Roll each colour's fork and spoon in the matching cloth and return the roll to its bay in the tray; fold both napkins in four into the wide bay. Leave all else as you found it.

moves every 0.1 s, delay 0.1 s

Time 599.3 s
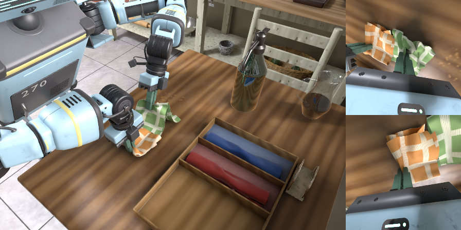C545 R466666378506600507564490576003e406602324 L479657414480593469548537579003e503599507

R499485500505500496500e489495491 L500491499
R498486500505500497500 L500492500
R499487500504500497500 L500492500
R499487500504500496500 L501492500
R499489500503500497500 L501493500
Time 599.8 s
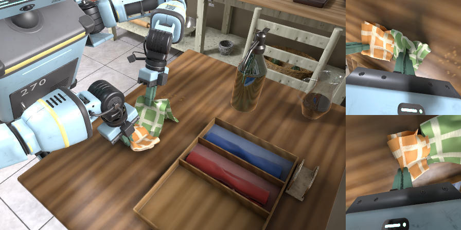C545 R466658378513598516563479575003e401600320 L479652414480593469548537579003e502596507

R499492499503500498500 L500495500
R500495500 L500497500
R500497501501500499500 L500498500
R500498500
hold
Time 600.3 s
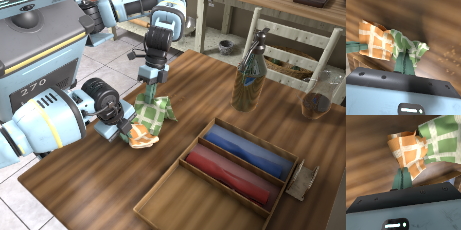C545 R465655379516597520562474574003e398599318 L479650414480593469548537579003e502595507

hold
R500500500
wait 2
R500499500 L500499500
R500497500 L501497500
R500495499 L501494499501500499500
R499492498500500501500 L501491499502500498500
R499489498 L500489499502500498500
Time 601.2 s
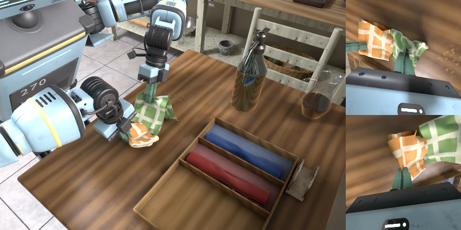C545 R465653378516597520562475574003e398599317 L480648414480593469549536579003e502595507

R499488497499500501500 L501486499503500498500
R499486497 L502485499504500498500
R500485497499500500500 L501484499504500498500
R499485497499500501500e499487501 L501484499503500498500
R499485497499500501500e500488501 L501484499503500498500
